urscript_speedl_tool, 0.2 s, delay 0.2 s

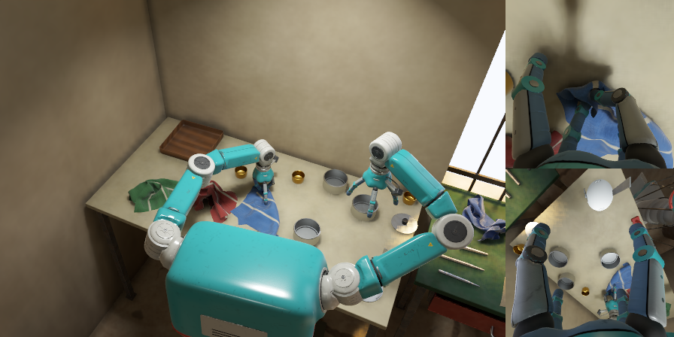R 377 1120 988, 0 100 0, -96 1 28, 126, tips 0 -73 123, 72 0 123, 0 72 123, -72 0 123. L 42 1441 1315, 0 100 0, 99 0 15, 0, tips 0 10 121, 75 0 122, 0 -2 124, -75 0 122. Base. Camera 1460, 0 71 71, 100 0 0

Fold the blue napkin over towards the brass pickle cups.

speedl(in_tool([0.000, 0.000, 0.000, 0.00, 0.00, 0.00]), a=5) # right
rq_move(0) # right
set_thumb([0.000, 0.000, 0.000]) # right
set_index([0.000, 0.000, 0.000]) # right
set_middle([0.000, 0.000, 0.000]) # right
set_ring([0.000, 0.000, 0.000]) # right
speedl(in_tool([0.000, 0.000, 0.000, 0.00, 0.00, 0.00]), a=5) # left
rq_move(165) # left
set_thumb([0.000, 0.105, 0.030]) # left
set_index([0.040, 0.000, -0.027]) # left
set_middle([0.000, -0.171, 0.058]) # left
set_ring([-0.020, 0.000, -0.013]) # left
set_base([0.000, 0.000, 0.00])
